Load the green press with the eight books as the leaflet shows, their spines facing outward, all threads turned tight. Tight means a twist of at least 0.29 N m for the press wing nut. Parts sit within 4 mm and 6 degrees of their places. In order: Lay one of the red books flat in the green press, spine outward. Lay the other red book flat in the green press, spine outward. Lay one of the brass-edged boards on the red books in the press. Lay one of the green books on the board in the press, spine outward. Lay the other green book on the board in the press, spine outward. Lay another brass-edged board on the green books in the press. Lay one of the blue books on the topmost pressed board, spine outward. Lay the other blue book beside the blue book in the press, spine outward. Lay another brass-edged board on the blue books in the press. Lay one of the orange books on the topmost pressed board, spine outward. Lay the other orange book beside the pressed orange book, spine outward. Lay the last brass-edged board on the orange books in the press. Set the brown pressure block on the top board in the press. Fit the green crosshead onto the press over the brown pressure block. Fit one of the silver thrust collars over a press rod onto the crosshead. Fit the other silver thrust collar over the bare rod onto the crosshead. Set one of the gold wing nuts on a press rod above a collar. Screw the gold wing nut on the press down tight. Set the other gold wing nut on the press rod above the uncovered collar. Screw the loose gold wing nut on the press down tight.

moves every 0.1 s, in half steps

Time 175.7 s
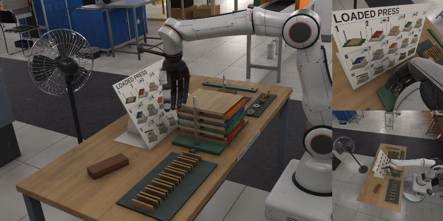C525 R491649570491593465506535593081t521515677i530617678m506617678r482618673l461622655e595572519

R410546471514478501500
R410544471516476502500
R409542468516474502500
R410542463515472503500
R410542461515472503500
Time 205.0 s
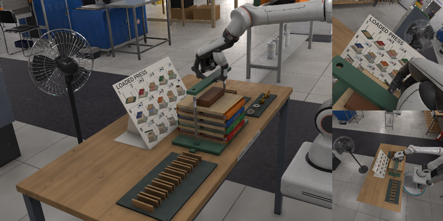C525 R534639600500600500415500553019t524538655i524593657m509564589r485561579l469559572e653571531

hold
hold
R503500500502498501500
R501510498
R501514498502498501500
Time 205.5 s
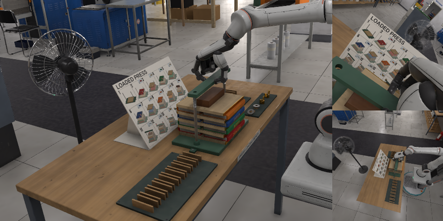C525 R534642600500600501415500552019t523538655i524593657m509564589r485561579l469559572e653571531

R503508500
R503506500
R503506500
hold
hold
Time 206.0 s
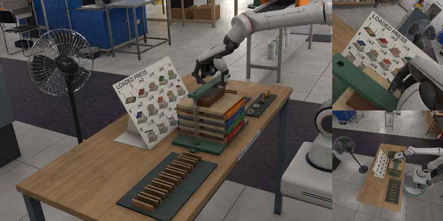C525 R534645600499600501415499552019t523538655i524593657m509564589r485561579l469559572e653571531

R503492500
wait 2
R501492498504502498500
R501494498505502496500
R501498498504502498500
R501502498
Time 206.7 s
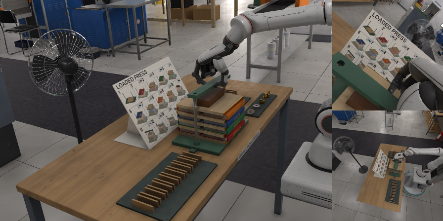C525 R535645600501600503415499553019t523538655i524593657m509564589r485561579l469559572e653571531

R501502498
hold
hold
R501492498
R501490498
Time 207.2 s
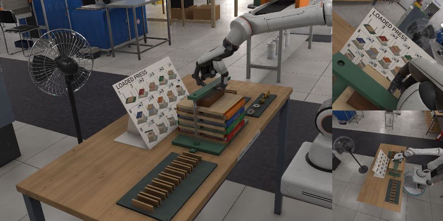C525 R535647600501600503416499554019t523538655i524593657m509564589r485561579l469559572e653571531

R501500498
R501510498
R503518500
R503516500
R503506500
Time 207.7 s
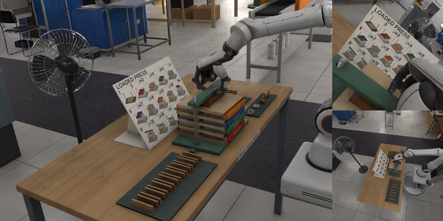C525 R534652600501600503416499553019t523538655i524593657m509564589r485561579l469559572e652571532

R503496500
hold
hold
R503498500t501512495i502488495
Rt499500500i500499500
Rt500499500i500501500
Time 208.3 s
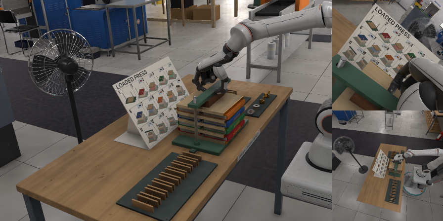C525 R534652600501600504415499553020t523537655i524593657m509564589r485561579l469559572e652571532

Rt500498500i500501500
Rt500498499i500502499
Rt500498499i500502499
Rt500496500i499505499m500498506r500500504l501498504
Rt500498500m500497510r500498505l500498504
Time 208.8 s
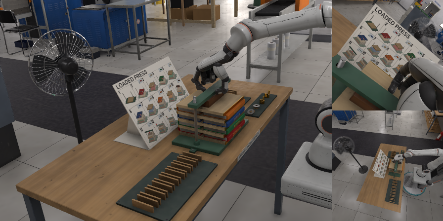C525 R535652600501600504415499553025t523534655i524597656m509564590r485560580l469559573e653571532

Rt501500500i500502500m500497511r500497510l501497508
Rm500500509l500499505
Rm500501506r500500505l501500505
Rm500501504r500500503l501500502
Rr500500503l501500502
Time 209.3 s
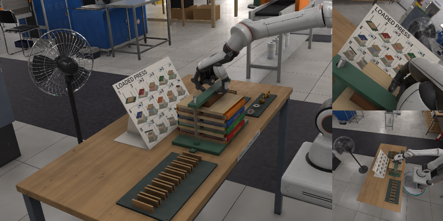C525 R535652600501600504415499553026t524534655i524600656m509562604r486558591l469556582e653571532

Rl500500502
Rm500500501r500499502l500500502
R503486502
R506464505r500500501l501499501
R522442511
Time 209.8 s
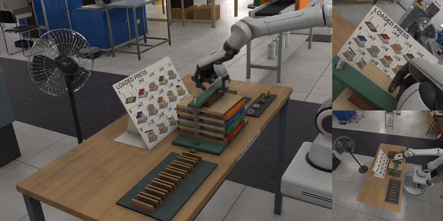C525 R535650600501600504415499553026t524534655i524600656m509562606r486557594l469556584e653571531

R546430519
R566430529
R577438534497500498500
R584456542496502495500
R589480548496502492500
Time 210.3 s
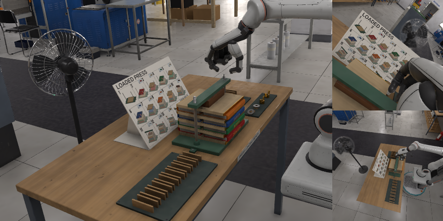C525 R552633608501600503416499554026t524534655i524600656m509562606r486557594l470555584e657574522

R589506551496502492500
R585530553495500494500
R578548553496500495500
R571562552
R562572551498502496500
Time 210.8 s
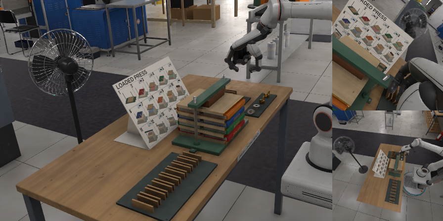C525 R574641622504600499416504554026t524534655i524600656m509562606r486557594l470555584e650574517

R553578549
R547586547
R539588541
R530592540502500501500
R523596537503500502500
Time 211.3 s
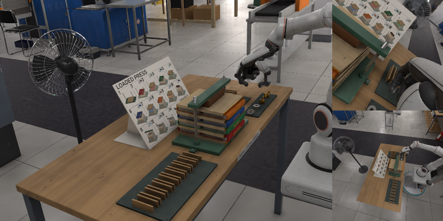C525 R586664634504600498416505554026t524534655i524600656m509562606r486557594l470555584e642571526

R516600532505500504500
R508600526504500505500
R504588518504500505500
R500570510
R500544503
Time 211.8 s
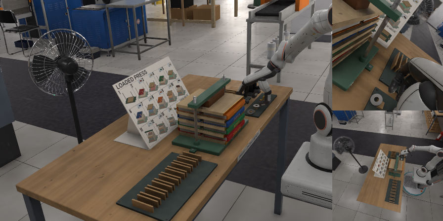C525 R588688640500600499416501554026t524534655i524600656m509562606r486557594l470555584e637570542

R500520500
hold
hold
hold
hold
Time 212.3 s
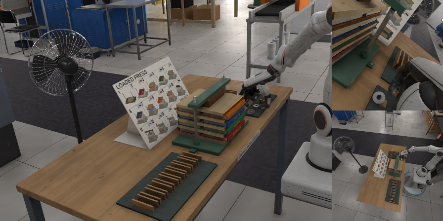C525 R588691641500600500416500554026t524534655i524600656m509562606r486557594l470555584e637570543

hold
R497500498
hold
hold
hold
R487504491502500501500
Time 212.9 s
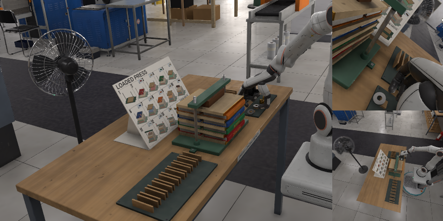C525 R588691640500600500416500554026t524534655i524600656m509562606r486557594l470555584e637570543

R476510485503500500500
R479518487
R490522493
R498516496
R500504500502500501500
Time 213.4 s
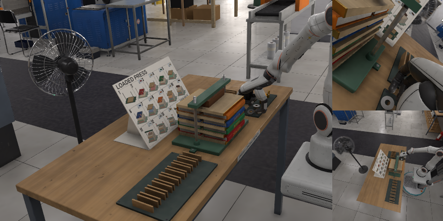C525 R584696638501600501416500554026t524534655i524600656m509562606r486557594l470555584e637570544

R500498500
hold
hold
hold
Rt501507500i501494500
Rt501512500i501489500
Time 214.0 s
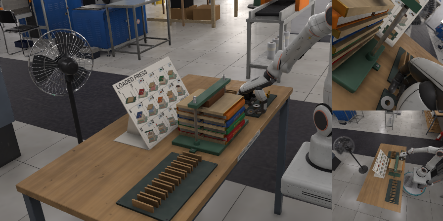C525 R584696638500600501416500554021t524537655i524596657m509562606r486557594l470555584e637570544

Rt501512500i501488500
Rt500508500i500495500
Rt499493500i500499500
Rt500495498i501497498m500500499r500500499
Rt500500498i501493498m500500496r500500496l501501497
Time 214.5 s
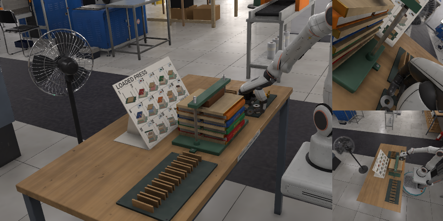C525 R584696638500600501416500554014t524539654i525589656m509562605r486557594l470555584e637570544

Rt501506498i501492497m500499495l501501496
Ri501493498m500500495r500500496
Rt500504499m500500495r500500496l501501496
Rt500502500i500499500m500500496r500500496
Rt500502500i500499500m500500496r500501496l500501497
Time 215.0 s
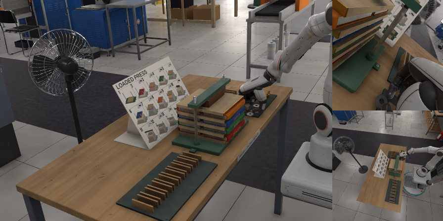C525 R584696638500600501416500554003t525547653i526581654m509561597r486557587l470557578e637570544

Rt500501502i499505503m500500508r500500507l500498506
Rm500500505r500500504l500499503
hold
Rm500500503r500500502l500500503
Rm500500503r500500503l500500503
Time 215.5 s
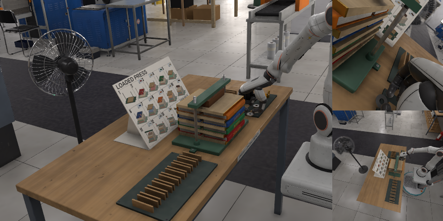C525 R584696638500600501416500554005t525547655i525586657m509561602r486557591l470556582e637570544

R491492498500496500500t499495500i499505500m500500503
R478476496502492504500t499489500i498510499m500501502l500500501
R485466497502486504500t499487500i498512499
R517464500499480502500
R534482505496480499500l501500500
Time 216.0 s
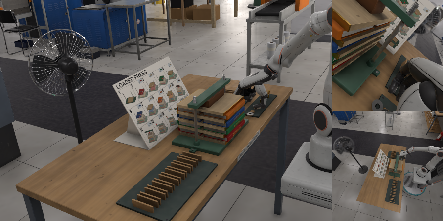C525 R584689638499600502410498543024t524534655i524599656m509562606r486557594l469556585e637570542

R525514506497486498500
R512530504495492496500
R504518501497496498500
hold
hold
hold
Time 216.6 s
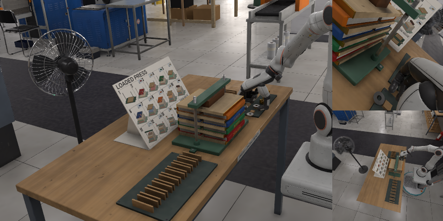C525 R586693638500600500407500538025t524534655i524599656m509562606r486557594l470556585e636570547

hold
R489506487
R478516479
R481524481
R490526490
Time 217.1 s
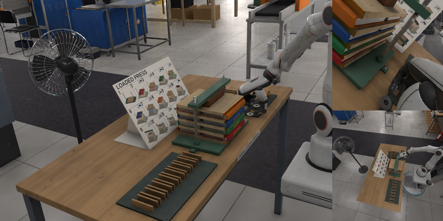C525 R583697635500600500407501538025t524534655i524599656m509562606r486557594l470556585e636570547

R498518496
hold
hold
Rt500506501i500498501
Rt501511501i501492501
Rt501513500i501489500
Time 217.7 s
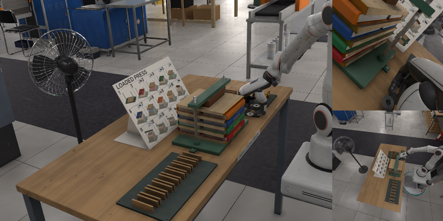C525 R583698635500600500408500538019t524539655i524597656m509562606r486557594l470556585e636570548

Rt501506500i501492500
Rt500498499i500500499m500500499r500500499l500500499
Rt500499499i500499499m500500496r500500496l500500497
Rt500499499m500499495l500500496
Rt500502500i500497500m500500495r500500496
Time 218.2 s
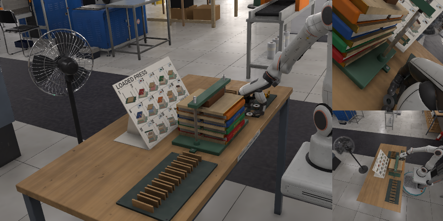C525 R583698635500600500408500538012t524543653i525591656m509562602r486557591l470556582e636570548

Rm500500495r500501496l501501496
hold
Rt501503499i501497499m500501497r500501497l500501497
Rm500501498r499501498
hold
Rt500503500i500497499
hold
